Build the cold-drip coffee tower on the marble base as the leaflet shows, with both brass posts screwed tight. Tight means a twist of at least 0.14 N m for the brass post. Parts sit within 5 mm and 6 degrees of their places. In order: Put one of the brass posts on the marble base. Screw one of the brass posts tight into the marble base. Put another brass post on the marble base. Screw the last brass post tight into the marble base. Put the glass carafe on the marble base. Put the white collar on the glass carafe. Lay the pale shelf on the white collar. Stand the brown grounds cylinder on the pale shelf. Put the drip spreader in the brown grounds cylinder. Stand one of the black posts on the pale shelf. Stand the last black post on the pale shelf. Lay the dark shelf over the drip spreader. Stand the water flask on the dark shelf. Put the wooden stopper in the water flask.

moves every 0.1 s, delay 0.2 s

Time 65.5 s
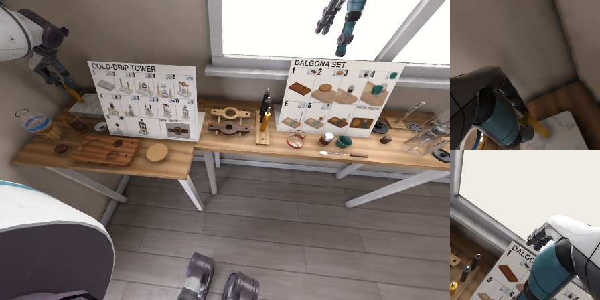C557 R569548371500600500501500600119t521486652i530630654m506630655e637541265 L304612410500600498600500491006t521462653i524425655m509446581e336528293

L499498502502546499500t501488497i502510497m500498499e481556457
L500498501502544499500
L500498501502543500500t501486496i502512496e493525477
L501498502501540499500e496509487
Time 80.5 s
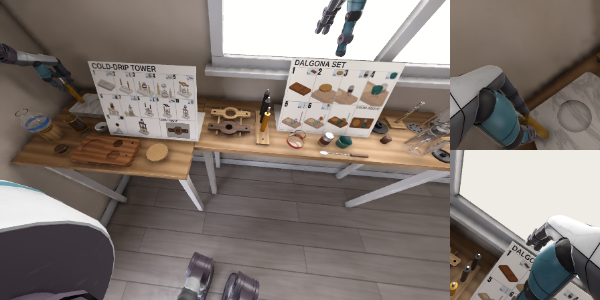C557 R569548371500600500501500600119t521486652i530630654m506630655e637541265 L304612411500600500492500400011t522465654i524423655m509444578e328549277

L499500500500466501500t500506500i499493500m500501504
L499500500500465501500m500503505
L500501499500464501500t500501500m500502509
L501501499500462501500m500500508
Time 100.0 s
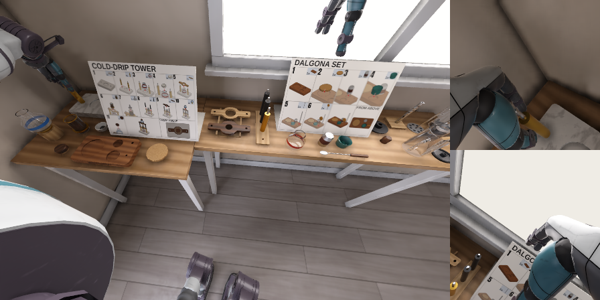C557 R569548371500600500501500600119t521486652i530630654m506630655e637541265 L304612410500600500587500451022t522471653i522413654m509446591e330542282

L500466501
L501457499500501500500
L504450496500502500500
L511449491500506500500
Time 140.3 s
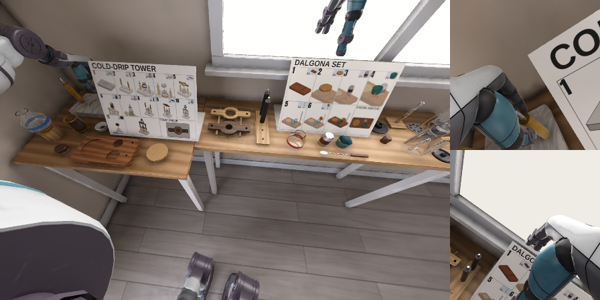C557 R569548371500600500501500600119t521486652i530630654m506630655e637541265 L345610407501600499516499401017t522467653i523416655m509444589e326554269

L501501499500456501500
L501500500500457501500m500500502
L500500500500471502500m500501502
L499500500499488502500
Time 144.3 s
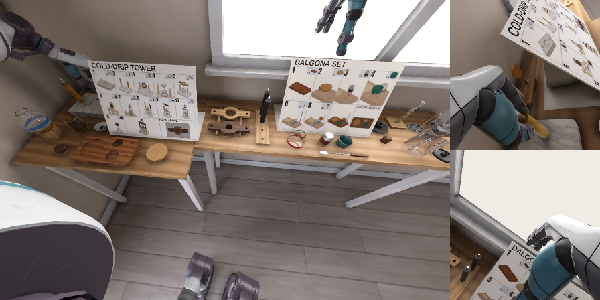C557 R569547371500600500501500600119t521486652i530630654m506630655e636541265 L345610407500600501402500482006t522461653i524424654m509445579e341527301

L502501501499509500500
hold
Lt502479493
L500500500500500500500
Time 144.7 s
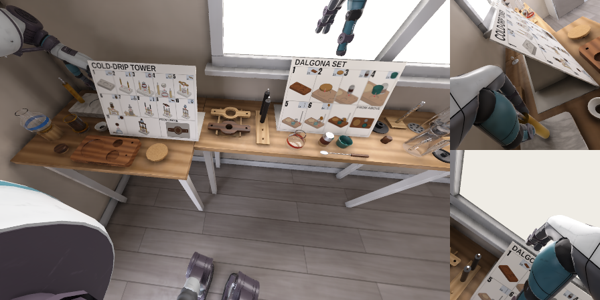C557 R569547371500600500501500600119t521486652i530630654m506630655e637541266 L345610407500600501400500496007t522461653i524424654m509445579e347526309

hold
hold
hold
L502501501499493500500t502483495i503516495
L502501501499485500500t501494498i501506498e484508481
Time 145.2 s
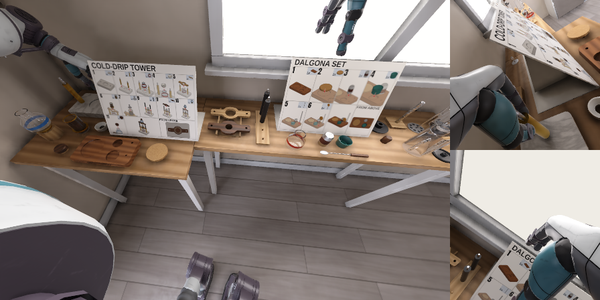C557 R569547371500600500501500600119t521486652i530630654m506630655e637541265 L345610407500600501400500495006t522461653i524424654m509445579e347526309

L501501501499473500500t501500500i500499500e471518461
L500501500500462500500t501500500
L499500499501458500500i499498500
L500499499501459500500t501500500
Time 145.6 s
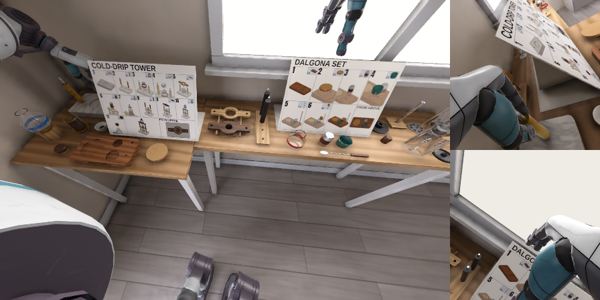C557 R569547371500600500501500600119t521486652i530630654m506630655e637541265 L345610407499600499405499469009t522463653i524424654m509445579e337531296

L500499500501461500500t500502500i499498500
L501499500502462500500t500504500i499496500
L501500500502462500500
L500500500502463500500t500503500i500498500m500501503
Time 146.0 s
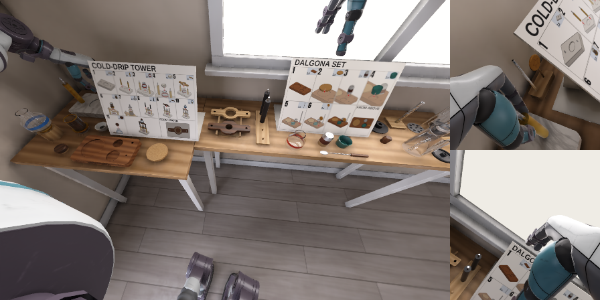C557 R569547371500600500501500600119t521486652i530630654m506630655e637541265 L345610407499600498437498423011t522464653i523421654m509445579e328545278

L500500500501463500500i500499500m500500507
L500501499501464500500i500499500m500502509
L500500499501464500500i500498501m500501509e498509491
L500501499501463501500m499500506e501509500
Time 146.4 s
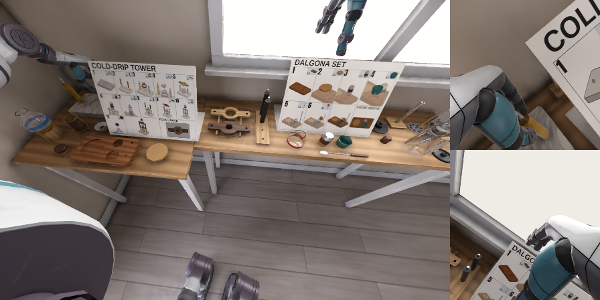C557 R569547371500600500501500600119t521486652i530630654m506630655e637541265 L345610407500600499484499401016t522468653i523418654m509445583e326552270

L500500500500461501500m500500503
L501499501500459501500m500499503
L501501500500457501500
L501500500500457502500
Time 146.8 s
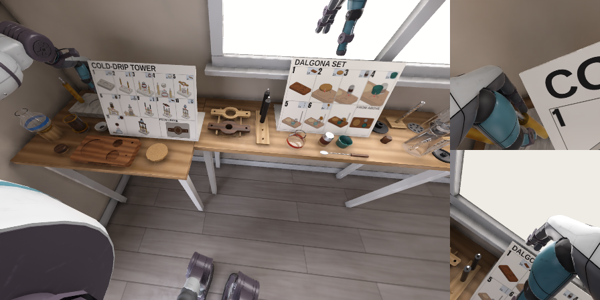C557 R569547371500600500501500600119t521486652i530630654m506630655e637541265 L345610407501600500536499407017t522468653i523416655m509446591e327552271

L501500500500470502500
hold
L499501499499497501500t499500500
hold
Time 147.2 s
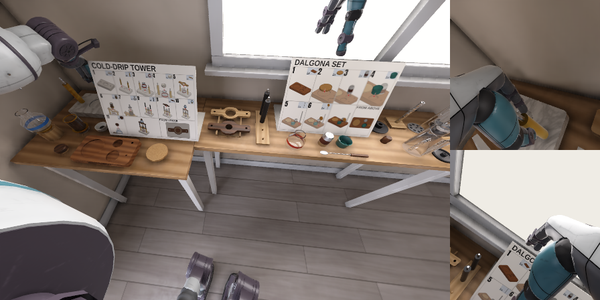C557 R569548371500600500501500600119t521486652i530630654m506630655e636541265 L345610407500600501576500435017t522468653i523416655m509445593e329543279

Lt500499500i500503500
Lt500495500i500506500
L500500499499500500500i500506500
Lt500496500i501506500
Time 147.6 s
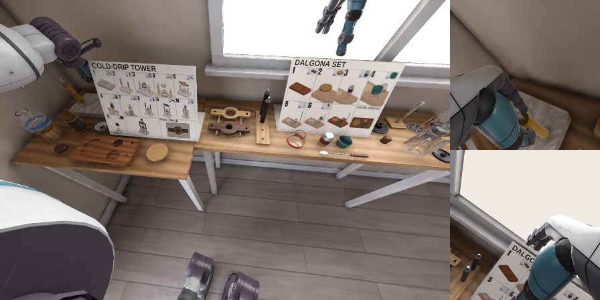C557 R569548371500600500501500600119t521486652i530630654m506630655e637541265 L345610407500600500576500435015t521467653i523418655m509445593e329543280

Lt500496500
L500500500500506500500t500499500
L500500500500514500500t500492498i501510497m500500498
L499500500500526500500t502484495i503519494m500501496
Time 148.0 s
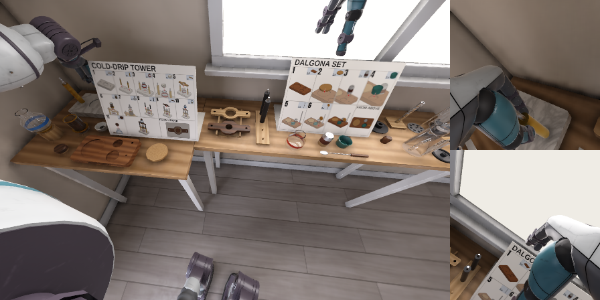C557 R569547371500600500501500600119t521486652i530630654m506630655e637541265 L345610406500600499576500435009t522463653i524422656m509445593e329544279

L499500500500537499500t501483494i503520493e493526475
L499500499500542499500t501484495i503518494m500500496
L499500499501541499500t501485496i503517495m500500496
L500499500501539499500m500500496
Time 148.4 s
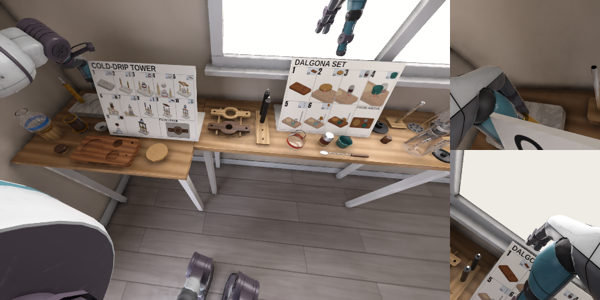C557 R569547371500600500501500600119t521486652i530630654m506630655e637541265 L345610407499600498537499407006t522461652i524424655m509446589e327552271

L500499500500538499500m500500496
L500500500500537499500t500487497i502516495m500500496
L500500500500537498500t500490498i501513496m500500496
L500500499499537498500t500492498i501511497m500500496
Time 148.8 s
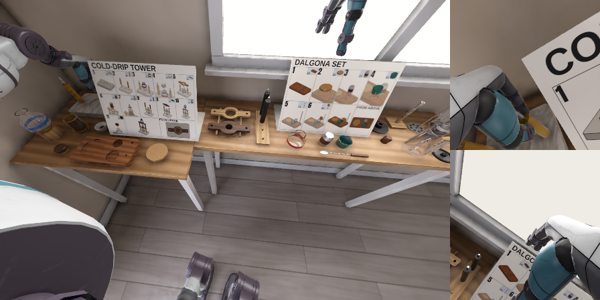C557 R569547371500600500501500600119t521486652i530630654m506630655e637541265 L345610407499600499490499401006t522461653i525424655m509446584e327555270

L500500499499538499500t500494498i501509497m500499497
L500500499499538499500t500496499i501507498
L500500499499538499500t500497499i501506498m500499500
L500500499499537499500t500495499i501508498m500500501e519445545
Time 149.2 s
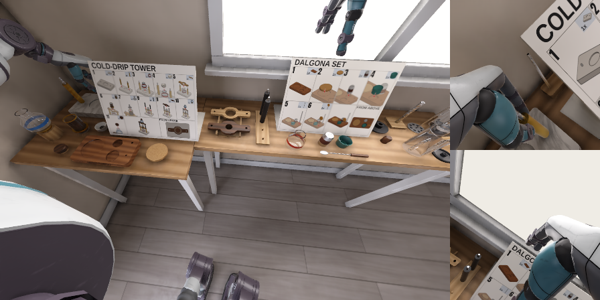C557 R569547371500600500501500600119t521486652i530630654m506630655e637541265 L346610407499600499441499419007t522462653i524423655m509445580e329546278

L500500500499537499500t501492498i502511497
L501501500499535499500t501491498i502514496m500500499
L501501501499533500500
L501501500499531500500
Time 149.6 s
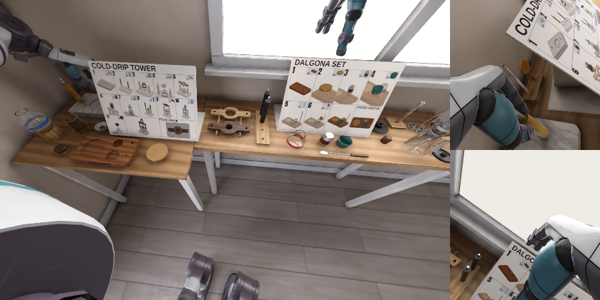C557 R569548371500600500501500600119t521486652i530630654m506630655e637541265 L345610407500600500409500459007t522461653i524423655m509445580e338528297

L502501500499523500500
Li502512497
Lt500491498i502511497
Li502510497
